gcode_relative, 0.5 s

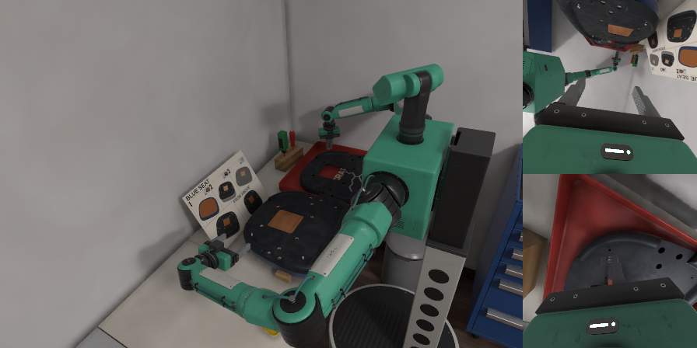R 582 -610 820, 0 -1 -100, -82 -58 1, 8. L 474 423 1038, 0 -96 -27, 100 0 0, 90. Base. Camera -120 1047 1877, 49 -67 -56, -84 -53 -10

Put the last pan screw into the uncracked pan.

T1 G91 G1 X0.8 Y88.7 Z42.3 A-0.1 B-0.1 C-0.1 S0.3
T2 G91 G1 X0.0 Y0.2 Z-0.1
